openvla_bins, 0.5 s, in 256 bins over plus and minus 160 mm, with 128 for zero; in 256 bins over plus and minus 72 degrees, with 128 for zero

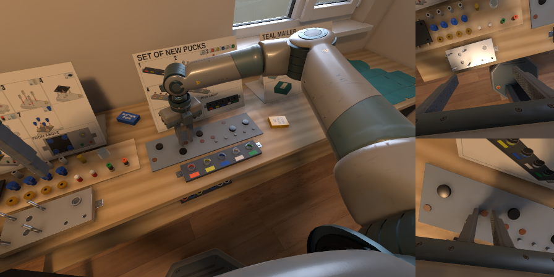R -85 7 685, 0 65 76, 83 -42 37, 28. L -381 73 322, 0 65 76, 96 -22 19, 128. Camera 1307, 0 -65 -76

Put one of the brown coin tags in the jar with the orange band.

128 128 129 128 128 128 24 128 128 128 128 128 128 255
